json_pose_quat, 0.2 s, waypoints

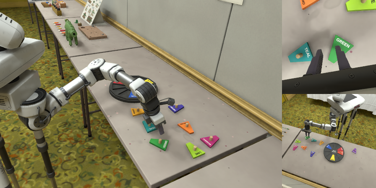R 788 43 71, 30 19 -94, 51 -86 -1, 31. Base. Camera 767 -713 715, -8 85 -53, 99 11 4
{"arm": {"position": [0.788, 0.043, 0.071], "rotation": [0.053, -0.949, -0.258, -0.172], "gripper": 0.031}, "base": [0.000, 0.000, 0.000]}

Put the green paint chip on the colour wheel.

{"arm": {"position": [0.797, 0.023, 0.065], "rotation": [0.043, -0.956, -0.230, -0.176]}}
